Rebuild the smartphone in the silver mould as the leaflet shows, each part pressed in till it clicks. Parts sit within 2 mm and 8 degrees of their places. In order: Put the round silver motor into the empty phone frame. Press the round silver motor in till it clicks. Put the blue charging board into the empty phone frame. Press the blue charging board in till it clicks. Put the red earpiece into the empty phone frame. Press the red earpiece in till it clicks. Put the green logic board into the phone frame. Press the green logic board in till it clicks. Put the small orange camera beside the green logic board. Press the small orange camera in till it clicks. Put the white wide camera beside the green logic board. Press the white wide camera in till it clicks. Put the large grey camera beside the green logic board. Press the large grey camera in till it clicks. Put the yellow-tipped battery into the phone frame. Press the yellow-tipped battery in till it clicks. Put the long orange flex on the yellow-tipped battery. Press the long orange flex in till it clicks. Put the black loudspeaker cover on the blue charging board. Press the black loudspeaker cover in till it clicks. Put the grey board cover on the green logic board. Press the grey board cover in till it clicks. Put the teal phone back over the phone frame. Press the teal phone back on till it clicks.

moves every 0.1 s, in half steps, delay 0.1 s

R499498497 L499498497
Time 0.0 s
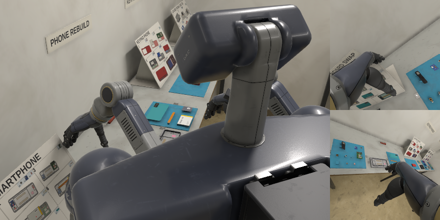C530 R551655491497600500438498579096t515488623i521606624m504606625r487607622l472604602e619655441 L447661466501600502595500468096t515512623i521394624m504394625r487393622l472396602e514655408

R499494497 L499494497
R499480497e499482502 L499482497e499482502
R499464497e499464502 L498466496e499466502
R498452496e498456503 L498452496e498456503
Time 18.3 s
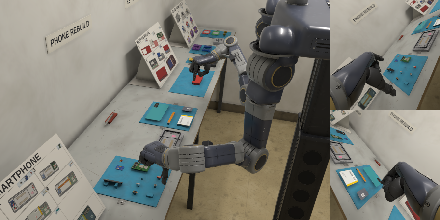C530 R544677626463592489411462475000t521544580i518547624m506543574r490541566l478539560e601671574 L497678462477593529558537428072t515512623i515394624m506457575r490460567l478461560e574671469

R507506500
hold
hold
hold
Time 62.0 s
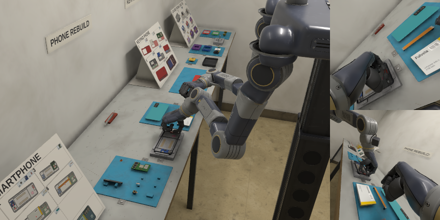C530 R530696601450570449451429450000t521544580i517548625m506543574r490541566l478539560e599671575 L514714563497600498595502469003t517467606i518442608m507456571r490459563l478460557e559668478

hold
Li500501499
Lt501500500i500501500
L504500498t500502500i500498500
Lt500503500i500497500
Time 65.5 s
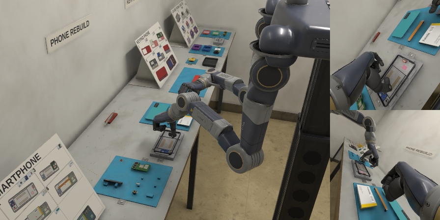C530 R528697596453574452448433447000t521544580i517548625m506543574r490541566l478539560e602671572 L505705544498600500569502427024t517480606i517426608m507456574r490460566l479461560e573671466

R462510409522500478500 L458496421500560500500e475498491
R457510402525502477500 L457496418500564500500
R459516403524502479500 L457496415500566500500
R465522416519500483500 L459500419501564498500
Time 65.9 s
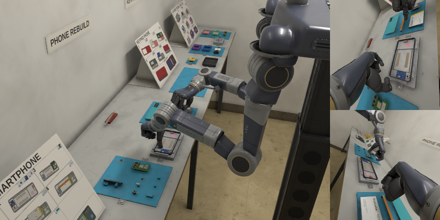C530 R520700576467588466438453437000t521544580i517548625m506543574r490541566l478539560e611671567 L495704526498600502529503404024t517480606i517426608m507456574r490460566l479461560e564670464

R478526439510500490500 L460504424501560498500
R489530464505500496500 L462506430501556498500
R496528484 L471510442500546500500
R500522496 L480514459500532500500
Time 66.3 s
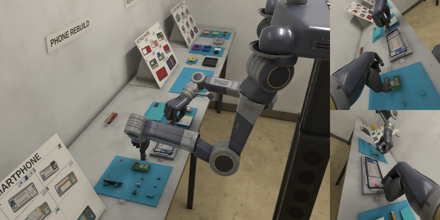C530 R515707565474593473436462433000t521544580i517548625m506543574r490541566l478539560e612671567 L485706509500600504481504402024t517480606i517426608m507456574r490460566l479461560e548665459

R503516499 L491516476500518500500
R504510500 L499514490498508499500
R504506500 L501508498
R502504501
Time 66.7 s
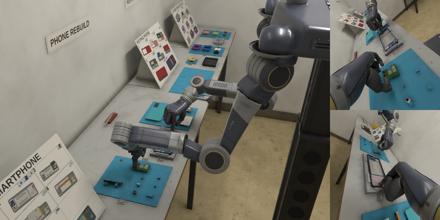C530 R515710565474593473436462433000t521544580i517548625m506543574r490541566l478539560e612671567 L483709505501600504472504404024t517480606i517426608m507456574r490460566l479461560e544663458

L502500501
R501500503
R502500504
hold
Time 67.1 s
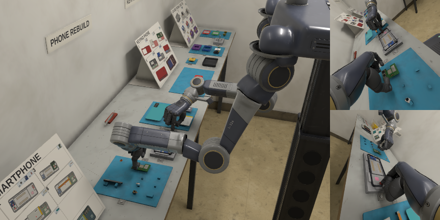C530 R515710565474593473436462433000t521544580i517548625m506543574r490541566l478539560e612671567 L483709505501600503473504404024t517480606i517426608m507456574r490460566l479461560e544663458

R503500502
R503500502
R503502502
R502504501
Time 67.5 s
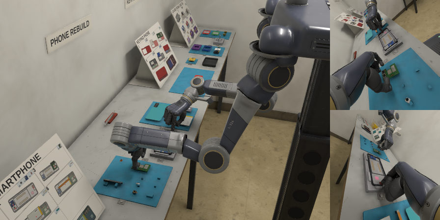C530 R515710565474593473436462433000t521544580i517548625m506543574r490541566l478539560e612671567 L483709505501600503473504404024t517480606i517426608m507456574r490460566l479461560e545663458

R503508499
R503512499
R503516499501500498500
R501518498
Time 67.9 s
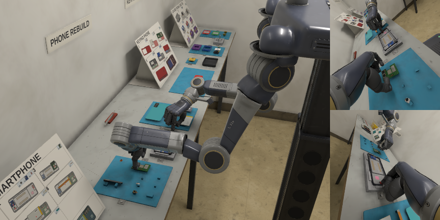C530 R515711565473592472436462434000t521544580i517549625m506543574r490541566l478539560e612671567 L484709505501600503473504404024t517480606i517426608m507456574r490460566l479461560e544663458

R501520498
Ri500499500
R503516499
R503510499
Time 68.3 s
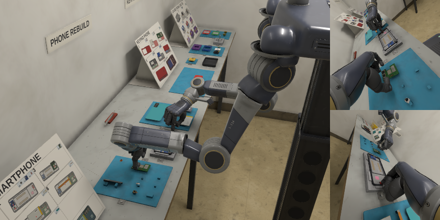C530 R515711565473592473436462434000t521544580i517548625m506543574r490541566l478539560e612671567 L484709505501600503473504404024t517480606i517426608m507456574r490460566l479461560e544663458

R503500499
R503490499
R503478499i500498499
R503466499i500499500
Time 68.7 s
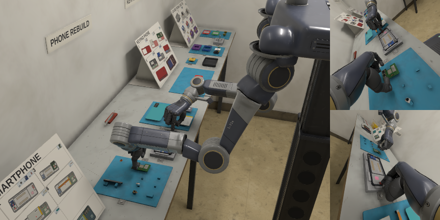C530 R515709565474593473435463434000t521544580i517548624m506543574r490541566l478539560e612671567 L483709506501600503473504404024t517480606i517426608m507456574r490460566l479461560e544663458

R503466499i500501500
R503476499
R503486499
hold
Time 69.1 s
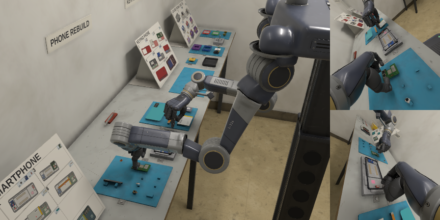C530 R515703565474593473435463433000t521544580i517548624m506543574r490541566l478539560e612671567 L484709505501600503473504404024t517480606i517426608m507456574r490460566l479461560e545663458

R500498500
hold
hold
hold
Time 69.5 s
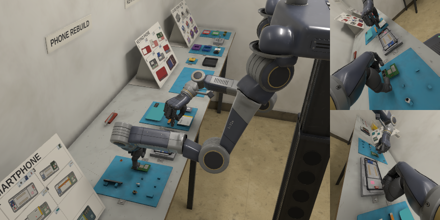C530 R515703565474593473435463433000t521544580i517548624m506543574r490541566l478539560e612671567 L483709505501600503473504404024t517480606i517426608m507456574r490460566l479461560e545663458

hold
L503500502
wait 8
R504506500
R503512502
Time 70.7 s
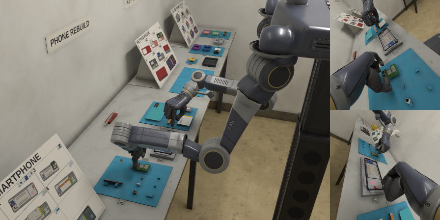C530 R515703565474593473435463433000t521544580i517548624m506543574r490541566l478539560e612671567 L484709506501600503473504404024t517480606i517426608m507456574r490460566l479461560e545663458

R503520502
R502524501
R502522501
R502516501
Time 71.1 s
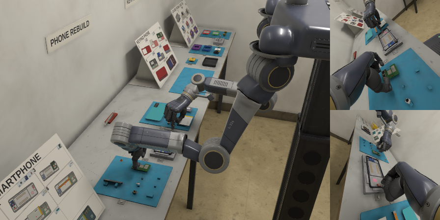C530 R516708565474593473435463433000t521544580i517548624m506543574r490541566l478539560e612671567 L484709506501600503473504404024t517480606i517426608m507456574r490460566l479461560e545663458

R503514499
R503512499
R503510499
R503512499i499503501
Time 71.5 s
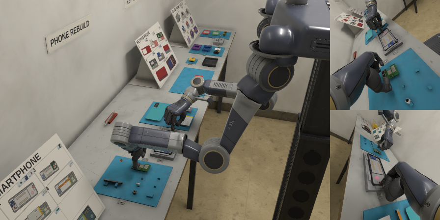C530 R516710566474593473436462433000t521544580i517548624m506543574r490541566l478539560e612671567 L484709506501600503473504404024t517480606i517426608m507456574r490460566l479461560e545663458

R503516499
R502520501
R500524500
R500526500
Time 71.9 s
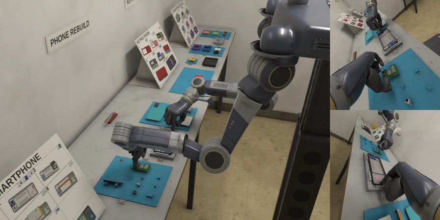C530 R516711566473592472436461434000t521544580i517548624m506543574r490541566l478539560e612671567 L484709506501600503473504404024t517480606i517426608m507456574r490460566l479461560e544663458

R502524501
R502522501502502497500
R501516498
R501508498
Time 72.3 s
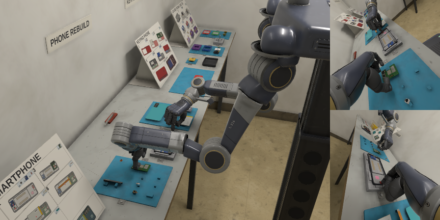C530 R516711566473592472436461434000t521544580i517549624m506543574r490541566l478539560e612671567 L484709506501600503473504404024t517480606i517426608m507456574r490460566l479461560e544663458

R500496500i500502500
R501486498i500501500
R501472498i501496499
R503464499i500500501
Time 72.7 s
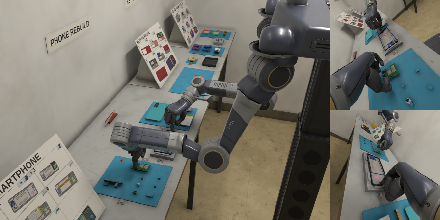C530 R515709566474593473435463434000t521544580i517550624m506543574r490541566l478539560e612671567 L483709506501600503473504404024t517480606i517426608m507456574r490460566l479461560e545663458

R504470500i500499500
R503480499
R502490501
R500496500
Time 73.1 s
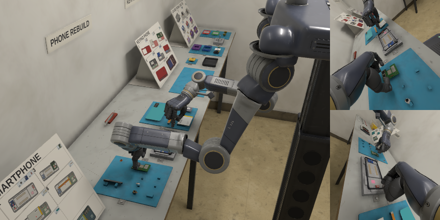C530 R516703565474593473435463434000t521544580i517548624m506543574r490541566l478539560e612671567 L484709506501600503473504404024t517480606i517426608m507456574r490460566l479461560e545663458

Ri500499500
hold
Ri500499500
Ri500501500
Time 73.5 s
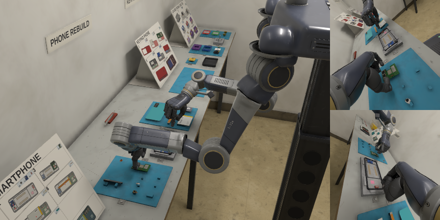C530 R515703566474593473435463434000t521544580i517547624m506543574r490541566l478539560e612671567 L484709506501600503473504404024t517480606i517426608m507456574r490460566l479461560e545663458

Ri500501500
hold
Ri500502501
Ri500502501
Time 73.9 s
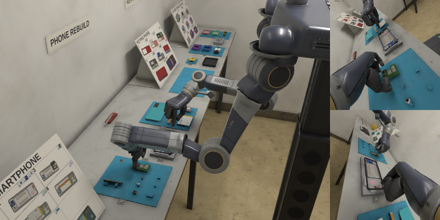C530 R516703566474593473435463434000t521544580i518546624m506543574r490541566l478539560e612671567 L484709506501600503473504404024t517480606i517426608m507456574r490460566l479461560e545663458

hold
hold
R503506499
R501512498
R501518498
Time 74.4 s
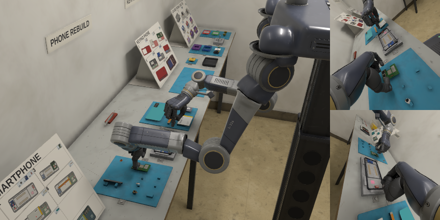C530 R516704565474593473435463434000t521544580i518547624m506543574r490541566l478539560e612671567 L484709506501600503473504404024t517480606i517426608m507456574r490460566l479461560e545663458

R501522498
R500522500
R500518500
R502514501
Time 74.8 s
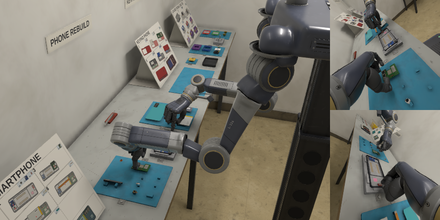C530 R515709565474593473435463434000t521544580i518548624m506543574r490541566l478539560e612671567 L484709506501600503473504404024t517480606i517426608m507456574r490460566l479461560e545663458

R503510499
R503510499
R503510499i499500500
R502514501
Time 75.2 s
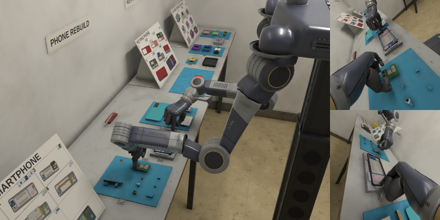C530 R515711565474593473435462434000t521544580i518548625m506543574r490541566l478539560e612671567 L484709506501600503473504404024t517480606i517426608m507456574r490460566l479461560e545663458

R502518501
R502522501
R502524501i500501500
R502526501
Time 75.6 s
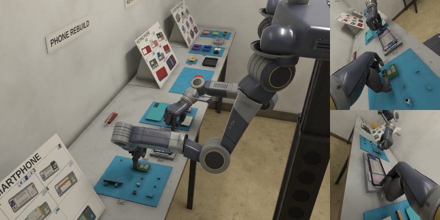C530 R515711565473592473436461434000t521544580i517547624m506543574r490541566l478539560e612671567 L484709506501600503473504404024t517480606i517426608m507456574r490460566l479461560e544663458

R502526501
R502522501i500501500
R503518502
R503510502
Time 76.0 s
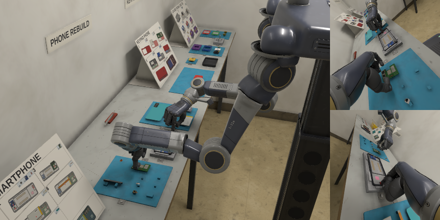C530 R515711565473592473435461434000t521544580i518546624m506543574r490541566l478539560e612671567 L484709505501600503473504404024t517480606i517426608m507456574r490460566l479461560e544663458

R502502501
R502492501i499501500
R503480502
R504470500
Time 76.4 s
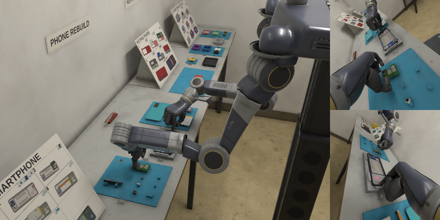C530 R515710565474593473435463434000t521544580i518546624m506543574r490541566l478539560e612671567 L483709506501600503473504404024t517480606i517426608m507456574r490460566l479461560e545663458

R503466499i500501500
R503472499
R501480498i500501500
R500490500i500501500
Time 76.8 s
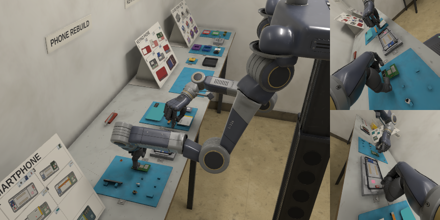C530 R515704565474593473435463434000t521543580i518545623m506543574r490541566l478539560e612671567 L484709506501600503473504404024t517480606i517426608m507456574r490460566l479461560e545663458

hold
Ri500501500
hold
hold
Ri500501500 L502504501
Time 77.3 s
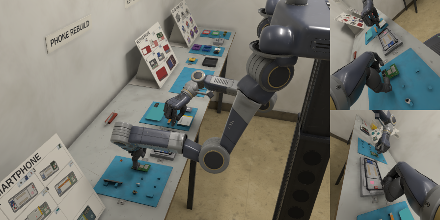C530 R515703565474593473435463434000t521543581i518544623m506543574r490541566l478539560e612671567 L484709506501600503473504404024t517480606i517426608m507456574r490460566l479461560e545663458

L500512500
L500520500
L502524501
R503498499 L502522501501502503500
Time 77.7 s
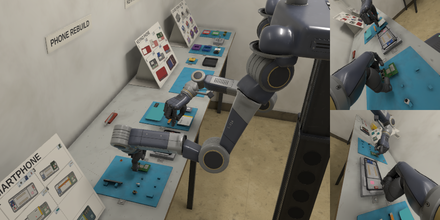C530 R515703565474593473435463434000t521543581i518544623m506543574r490541566l478539560e612671567 L483714506501600503472504404024t517480606i517426608m507456574r490460566l479461560e545663459

L503518499
L503512499500500500500
L502506501
hold
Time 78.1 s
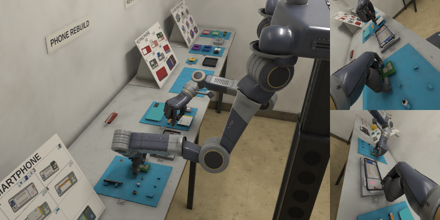C530 R515703565474593473435463434000t521543581i518544623m506543574r490541566l478539560e612671567 L483717506501600504472504404024t517480606i517426608m507456574r490460566l479461560e545663459

hold
Lt500495500i500504500
Li500505500
L503500499i500505500
Li501505500
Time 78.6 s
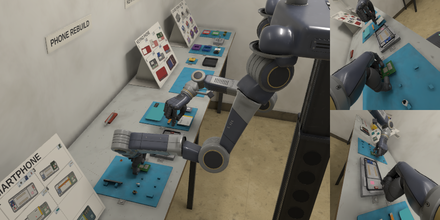C530 R515703565474593473435463434000t521543581i518544623m506543574r490541566l478539560e612671567 L483717506501600504472504404017t517476606i517430608m507456574r490460566l479461560e545663459

Lt501498500i501505500
Li500502500
Lt500500499r500500499l500500499
Lm500500498r500499498l500500498
